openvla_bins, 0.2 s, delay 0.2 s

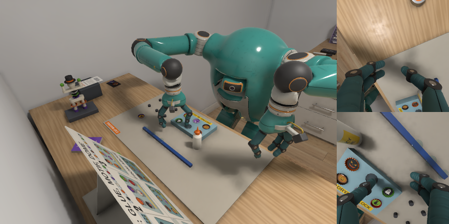R 28 43 804, 7 81 58, -100 2 8, 75, tips 0 -46 146, 12 45 147, -12 46 147. L 282 114 566, 5 81 59, -97 19 -17, 34, tips 0 26 146, 12 -25 147, -12 -25 147. Base. Camera 557, -5 -81 -59

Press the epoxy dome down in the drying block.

128 130 129 129 129 127 150 128 128 128 128 128 128 128 128 128 128 128 128 128 128 128 70 128 128 128 128 128 128 128 128 128 128 128 128
